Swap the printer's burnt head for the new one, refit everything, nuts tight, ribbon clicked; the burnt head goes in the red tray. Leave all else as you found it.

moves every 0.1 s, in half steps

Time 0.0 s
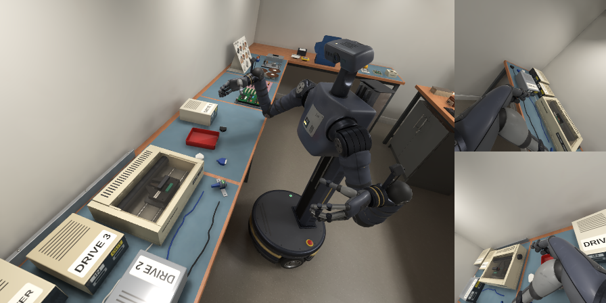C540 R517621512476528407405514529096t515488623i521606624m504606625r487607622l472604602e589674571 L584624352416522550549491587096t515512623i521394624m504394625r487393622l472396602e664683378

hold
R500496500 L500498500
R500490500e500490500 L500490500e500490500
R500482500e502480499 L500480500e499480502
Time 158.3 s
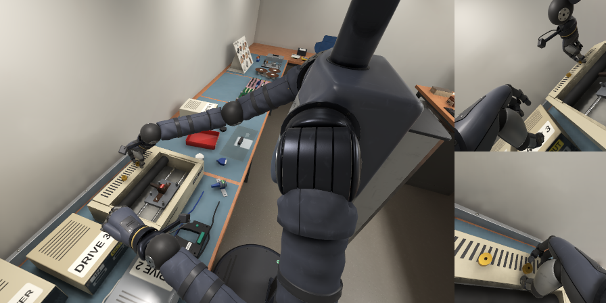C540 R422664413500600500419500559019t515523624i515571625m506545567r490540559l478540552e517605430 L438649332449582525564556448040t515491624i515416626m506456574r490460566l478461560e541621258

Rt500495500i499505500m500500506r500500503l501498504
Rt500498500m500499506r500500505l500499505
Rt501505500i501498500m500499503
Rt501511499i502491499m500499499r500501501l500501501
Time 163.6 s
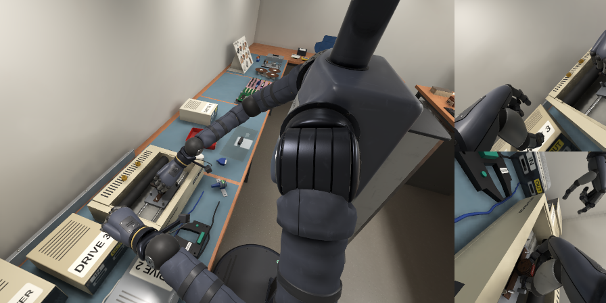C540 R452676392448584517469500405013t515526624i516564626m507543571r490540563l479539556e539609457 L438649332449582525564556448040t515491624i515416626m506456574r490460566l478461560e541621258

R501490502m500500497r500500497l500500498
R501482502m500500497r500500497l500500498
R501474502
R501462502m500500497r500501497l500501498
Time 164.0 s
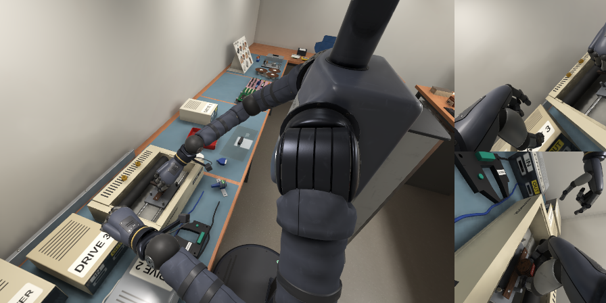C540 R452673392448584517469500405013t516526624i516564626m507544567r491540559l479539554e539608458 L438649332449582525564556448040t515491624i515416626m506456574r490460566l478461560e541621258

R501448504500502500500
R502432508496504501500m500500497l500501498
R504424513492512502500m500501498r499501499
R511432534484528503500
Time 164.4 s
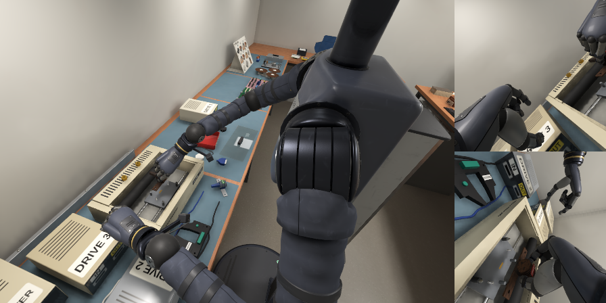C540 R452659394448584517464497407013t515525624i516564626m507544564r490541557l479541552e541605463 L438649332449582525564556448040t515491624i515416626m506456574r490460566l478461560e541621258

R518450557476544505500
R523472573471554507500t501518495m500501499r500501499l500501499
R525490580469558508500
R524498585472558505500
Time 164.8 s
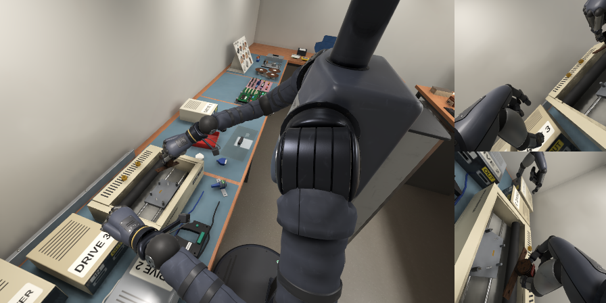C540 R457652409452586519433477429014t515525624i516564626m507545563r490542556l478541551e560612465 L438649332449582525564556448040t515491624i515416626m506456574r490460566l478461560e541621258

R523500587474560504500
R525500593475562501500e576530476
R527502600479562498500e564524476
R529500606482564497500e550522474
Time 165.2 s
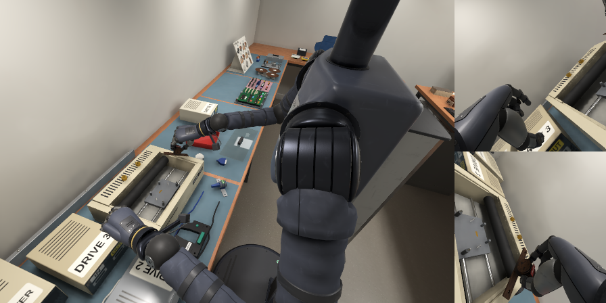C540 R462652427459589522412467466014t515525624i516564626m507545563r490542556l478542551e576618460 L438649332449582525564556448040t515491624i515416626m506456574r490460566l478461560e541621258

R530500610486564494500
R529500614493560490500
R529500619497558484500
R529502621504554480500
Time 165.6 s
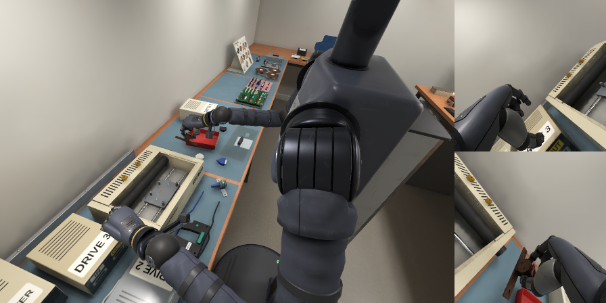C540 R470652456479593530405473518014t515525624i516564626m507545563r490542556l478542551e581621457 L438649332449582525564556448040t515491624i515416626m506456574r490460566l478461560e541622258

R529502621509548474500
R529502619512540471500e465484521
R528508615515534468500
R524534604517526467500
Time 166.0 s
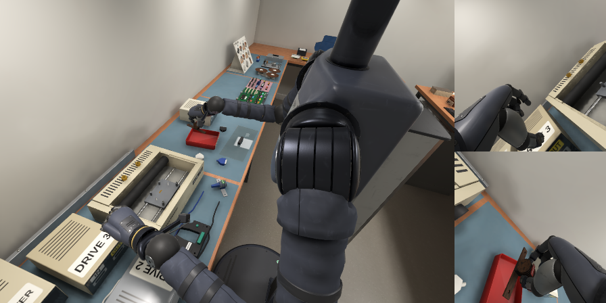C540 R478653483509591540412489546014t515525624i516564626m507545563r490542556l478542551e575618461 L438649332449582525564556448040t515491624i515416626m506456574r490460566l478461560e541621258

R519560586515518468500
R512576559511512476500
R506578534508506487500
R504562511505502494500
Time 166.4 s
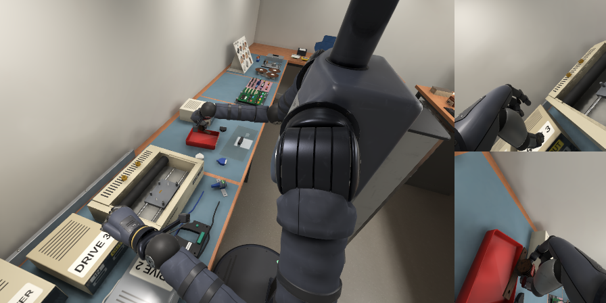C540 R482668497529584545416500555014t515525624i516564626m507545563r490542556l478542551e569619460 L438649332449582525564556448040t515491624i515416626m506456574r490460566l478461560e541622258

R501536502
R499514498
hold
hold
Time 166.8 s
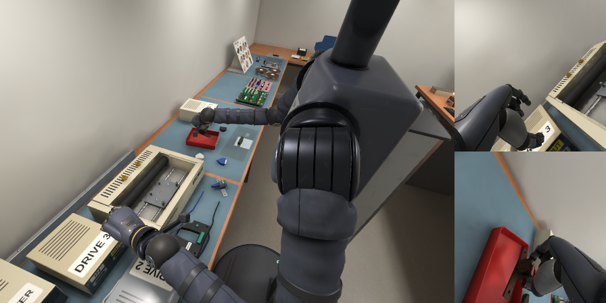C540 R482672498530584546416500555014t515525624i516564626m507545563r490542556l478542551e568619458 L438649332449582525564556448040t515491624i515416626m506456574r490460566l478461560e541621258

hold
hold
R500520500502500499500
R500542500506500500500
R500550500
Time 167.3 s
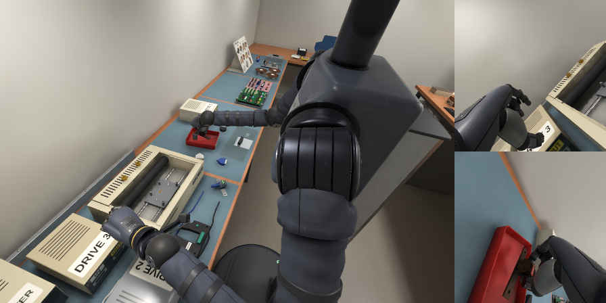C540 R482677498530583548416499555014t515525624i516564626m507545563r490542556l478542551e567621457 L438649332449582525564556448040t515491624i515416626m506456574r490460566l478461560e541621258

R500548500
R499536498
R501522497
hold
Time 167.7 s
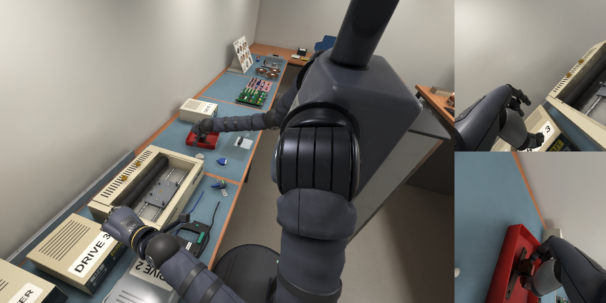C540 R482685498530582548416499555014t515525624i516564626m507545563r490542556l478542551e566622454 L438649332449582525564556448040t515491624i515416626m506456574r490460566l478461560e541621258

hold
R501502502t502514497i502485496r500501500
Rt501505499i501495499r500501500
R500500500t500499500i500501500r500499500
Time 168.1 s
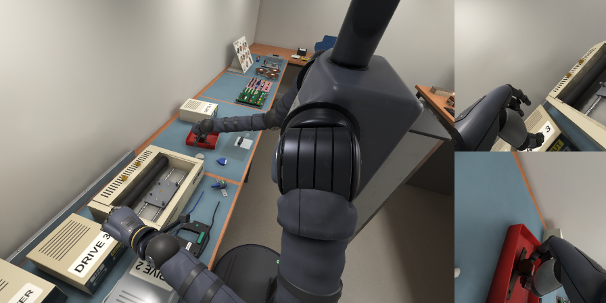C540 R482685498530582548416498555014t515525624i516564626m507545563r490543556l478542551e565622454 L438649332449582525564556448040t515491624i515416626m506456574r490460566l478461560e541621258

Rt500498500i500502500r500499500
Rt500497500i500503500
Rt500496500i500504500
Rt500489500i500513499m500499505r500500503l501498502
Ri499513499m500498507r500499503l500498505
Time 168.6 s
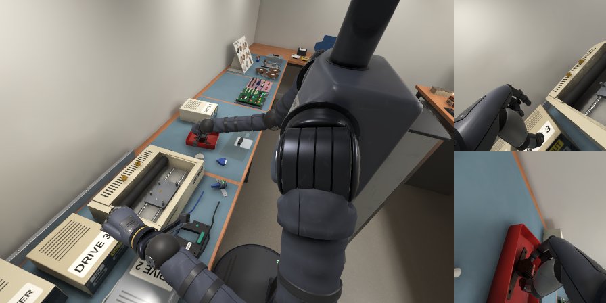C540 R482685498530582548416498555021t515521624i516569626m507545563r490542556l478542551e565622454 L438649332449582525564556448040t515491624i515416626m506456574r490460566l478461560e541621258

Rt500494500m500499508r500499507l500499504
Rm499500506l500499506
Rm499500505
Rr500500502l501499504
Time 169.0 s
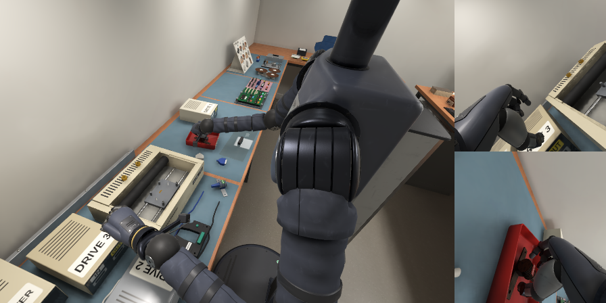C540 R482685498530582548416498555034t515513625i515581625m506544573r490541563l478539558e565622454 L438649332449582525564556448040t515491624i515416626m506456574r490460566l478461560e541621258

Rr500500502
hold
Rr500500502
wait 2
R500488500t500498500i500502500
R500472500e504492513
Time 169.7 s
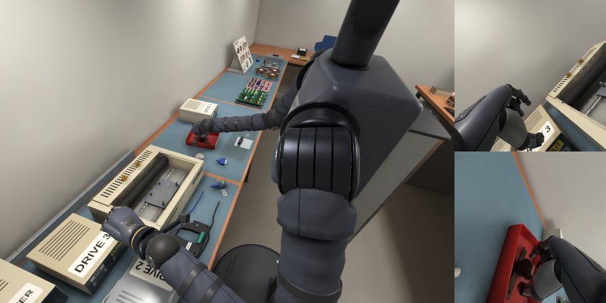C540 R482684498530582548416498555034t515513625i515581625m506543574r490541566l479539559e566622454 L438649332449582525564556448040t515491624i515416626m506456574r490460566l478461560e541621258

R500452500i500501500e510488520
R502436499e513488521
R503422495496500501500e517486522
R502412485493496504500e520484525
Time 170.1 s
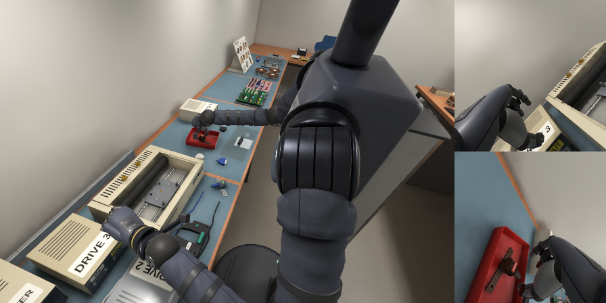C540 R482671497529583547416498555036t515512625i515582625m506543574r490541566l479539559e569619459 L438649332449582525564556448040t515491624i515416626m506456574r490460566l478461560e541621258

R504408465486490509500
R510412446478482511500
R517438428473470513500
R521466412469458516500
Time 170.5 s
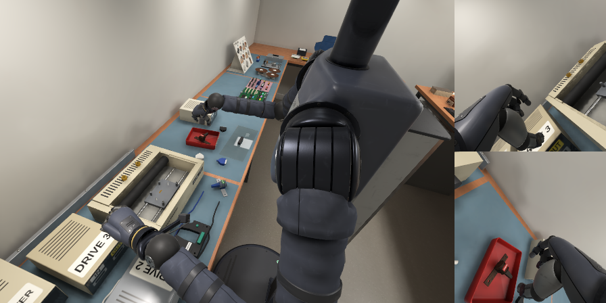C540 R484653486516591538409498542036t515512625i515582625m506543574r490541566l479539559e579615464 L438649332449582525564556448040t515491624i515416626m506456574r490460566l478461560e541621258

R521486407469448514500
R524496411473442513500
R526502416478440511500
R526502423483438512500
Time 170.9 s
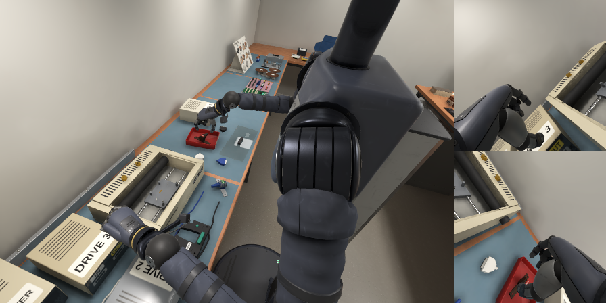C540 R488652465494598521400494502036t515512625i515582625m506543574r490541566l479539559e594608470 L438649332449582525564556448040t515491624i515416626m506456574r490460566l478461560e541621258

R527502425487436512500
R529502424489434512500
R530504428493432513500
R530502434498432513500
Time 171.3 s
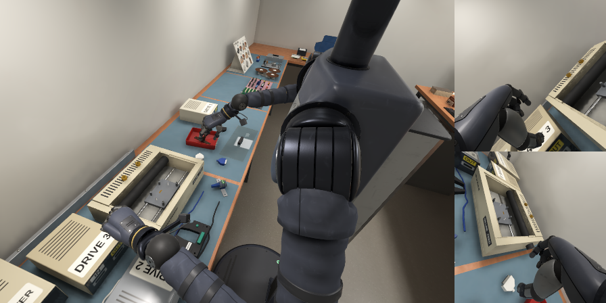C540 R493652450480598509410485460036t515512625i515582625m506543574r490541566l479539559e599593479 L438649332449582525564556448040t515491624i515416626m506456574r490460566l478461560e541621258

R531502438500436515500
R530502442503438516500
R531502446507438517500
R531502446510438518500
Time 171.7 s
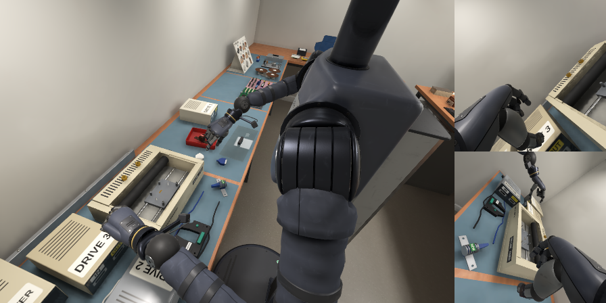C540 R501652434466594497446479418036t515512625i515582625m506543574r490541566l479539559e597585484 L438649332449582525564556448040t515491624i515416626m506456574r490460566l478461560e541621258

R531504446510438518500
R531506446512436519500
R533518450517436520500
R534534454519440521500
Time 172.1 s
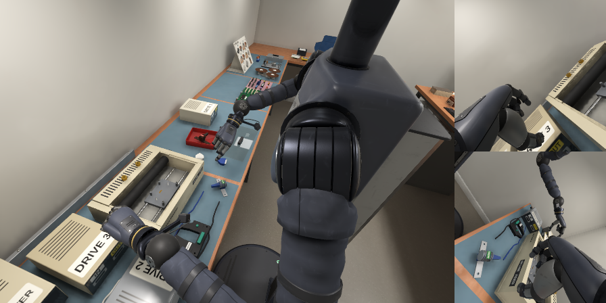C540 R508653422456589488493484402036t515512625i515582625m506543574r490541566l479539559e596589482 L438649332449582525564556448040t515491624i515416626m506456574r490460566l478461560e541621258

R533562458517446520500
R529584464516452518500
R523588472513462515500
R515578481509474510500
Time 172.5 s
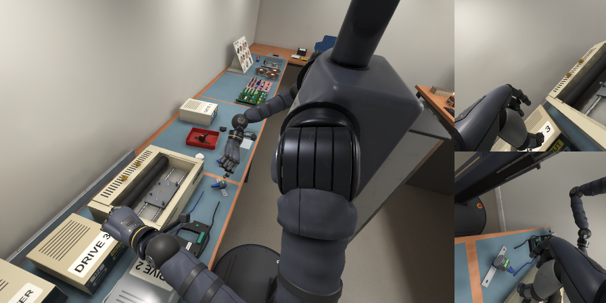C540 R513667414450585482528496404036t515512625i515582625m506543574r490541566l479539559e593599477 L438649332449582525564556448040t515491624i515416626m506456574r490460566l478461560e541621258

R507554489506486505500
R501530497
R501512502
hold
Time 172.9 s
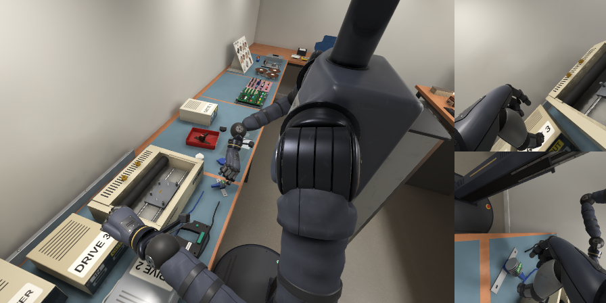C540 R514678412449584480536500407036t515512625i515582625m506543574r490541566l479539559e592604474 L438649332449582525564556448040t515491624i515416626m506456574r490460566l478461560e541621258

R500500500
hold
R500502500t500504500i500496500
R500510500t500505500i500495500
R500522500i500495500
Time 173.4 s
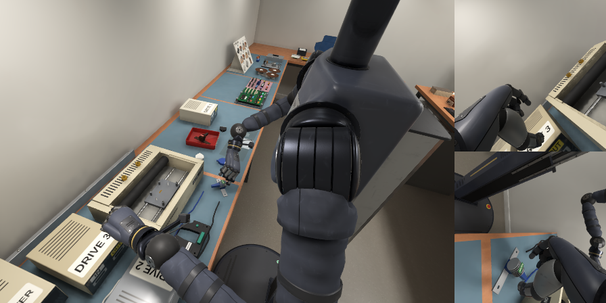C540 R514679413449584480536500407031t515515625i515578625m506543574r490541566l479539559e592604473 L438649332449582525564556448040t515491624i515416626m506456574r490460566l478461560e541621258

R500528500t500504500i500495500
R500530500t500504500i500495500
R500526500t500504500i500495500
R500518500t500504500i500495500
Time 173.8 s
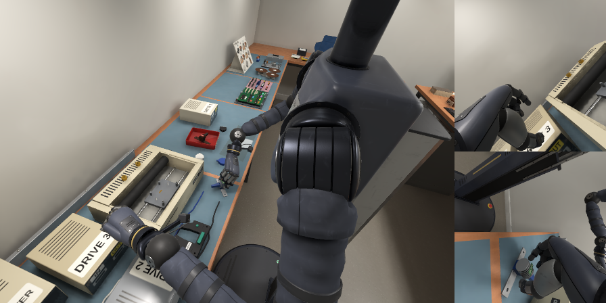C540 R514685413449584480536500407024t515519625i515573625m506543574r490541566l479539559e591607471 L438649332449582525564556448040t515491624i515416626m506456574r490460566l478461560e541621258

R500510500t500504500i500495500
Rt500505500i500495500
Rt500505500i500495500
Rt500505500i500495500
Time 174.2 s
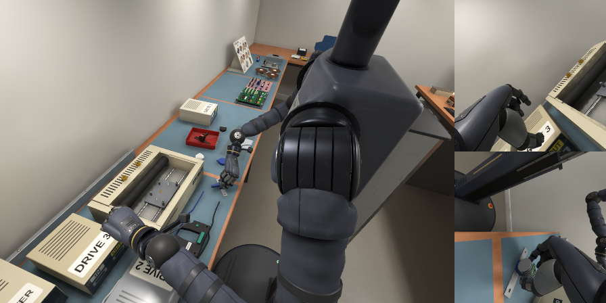C540 R514686412449584480536500407017t515524625i515569625m506543574r490541566l479539559e591608470 L438649332449582525564556448040t515491624i515416626m506456574r490460566l478461560e541621258

Rt500505500i500495500
Rt500501500i500499500
Rt501507498i501493498m500500499r500500499l500501499
Rt501513496i502487496m500500497r500500497l500500498
R500498500t501518495i502483495l501500497
R500484500t501517495m500500497r500500497l501500497
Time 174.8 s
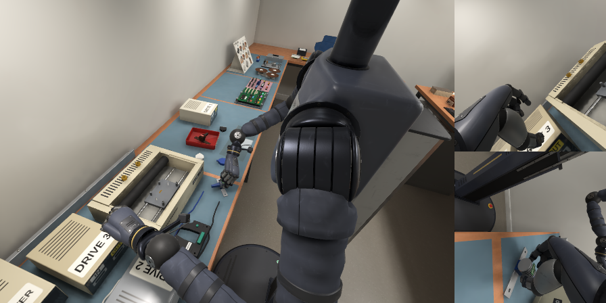C540 R514686412449584480536500407012t515527624i515566625m506543571r490541563l479539557e591608471 L438649332449582525564556448040t515491624i515416626m506456574r490460566l478461560e541621258

R498466501i502483495m500500497r500500497
R489436497500504500500m500500497l500500498
R479408492500508500500m500500497r500500497l500500498
R467392487501510497500
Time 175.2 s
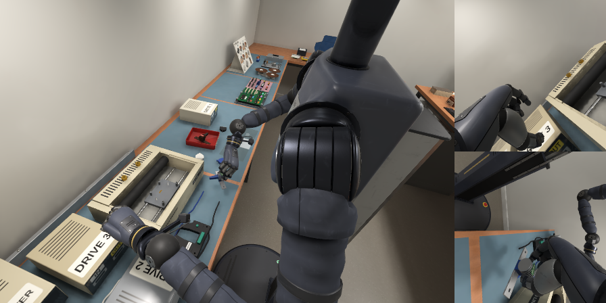C540 R512673412449584482533500406012t515527624i515566625m506544568r491541561l479539555e591603475 L438649332449582525564556448040t515491624i515416626m506456574r490460566l478461560e541621258

R453392483501514497500m500500497r499500497l500501498
R432410475499522498500
R412436467499528496500m500500497r500501498l500501498
R394466462499534498500
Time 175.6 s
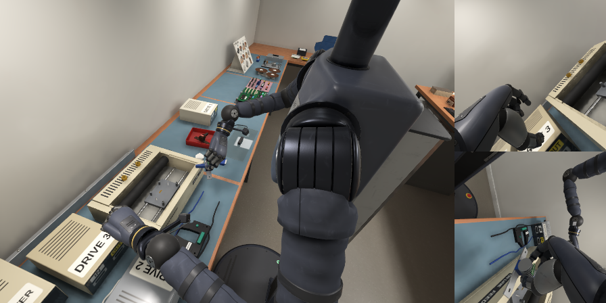C540 R494652406448585492515500401012t515527624i515566625m506544565r490541558l479540552e582604475 L438649332449582525564556448040t515491624i515416626m506456574r490460566l478461560e541621258

R380490458499538498500
R377500455500540500500m500501499r500501499l500501499
R377502455501540502500
R382508457501538504500
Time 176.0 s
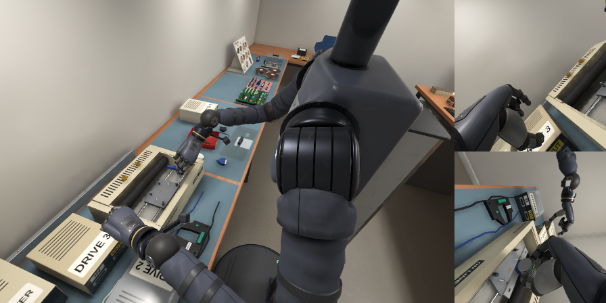C540 R467652397448585508486500401013t515527624i515566625m506544563r490542557l478541551e562616461 L438649332449582525564556448040t515491624i515416626m506456574r490460566l478461560e541621258

R391520461501536504500m500501499r499501499
R422540472501526504500
R455556483501516504500
R481562493
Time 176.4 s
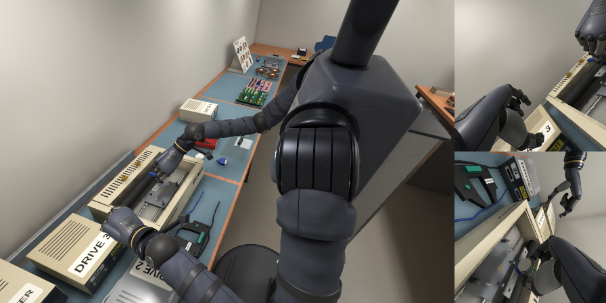C540 R452661392449584517469500405013t515527624i515566625m506545563r490543556l478541551e551622446 L438649332449582525564556448040t515491624i515416626m506456574r490460566l478461560e541621258

R497558499
R504546501
R504530501
R502514499
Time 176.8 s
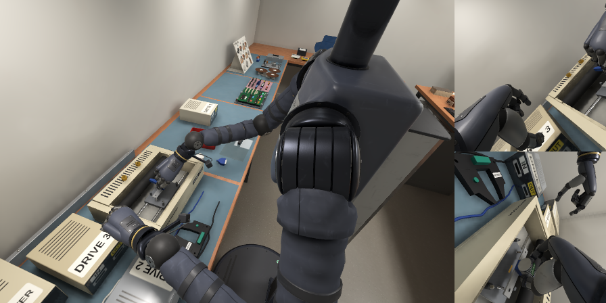C540 R452670392448584517469500405013t515527624i515566625m506545563r490543556l478541551e552624443 L438649332449582525564556448040t515491624i515416626m506456574r490460566l478461560e541621258

hold
hold
R501500502
hold
R501502502499500503500
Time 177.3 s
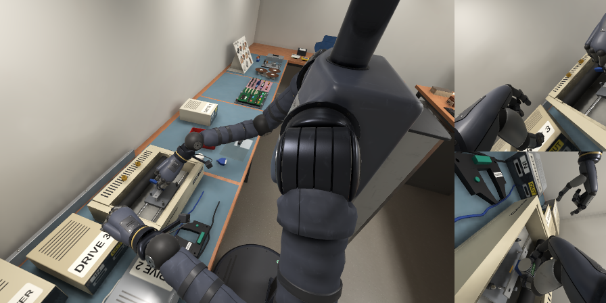C540 R452670392448584517469500405013t515527624i515566625m506545563r490543556l478541551e552624443 L438649332449582525564556448040t515491624i515416626m506456574r490460566l478461560e541621258

R500506500
R501508502499498503500
R501508502499496504500
R501510502
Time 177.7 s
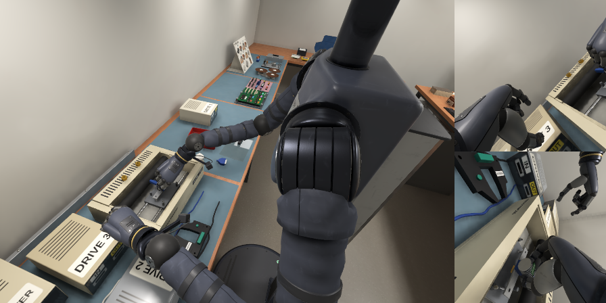C540 R452672392446583516470499405013t515527624i515566625m506545563r490543556l478541551e553624444 L438649332449582525564556448040t515491624i515416626m506456574r490460566l478461560e541621258

R500512500
R500510500
R500510500
R500510500
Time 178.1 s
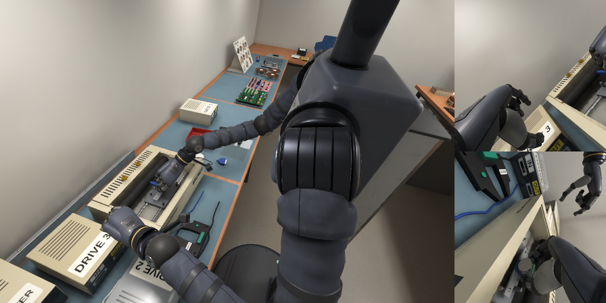C540 R452674392446582516471499404013t515527624i515566625m506545563r490543556l478541551e553624444 L438649332449582525564556448040t515491624i515416626m506456574r490460566l478461560e541621258

R500510500
R500510500
R500508500
hold
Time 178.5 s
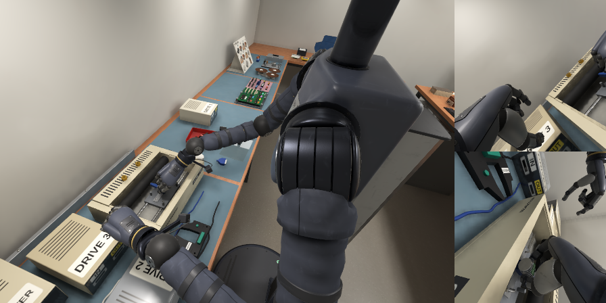C540 R451676392446582515471498404013t515527624i515566625m506545563r490543556l478541551e553624443 L438649332449582525564556448040t515491624i515416626m506456574r490460566l478461560e541621258

hold
R500502500t500508498i501491498
Rt500499500i500499500
Rt500499500i500501500
Rt500498500i500503500
Rt500497500i500504500
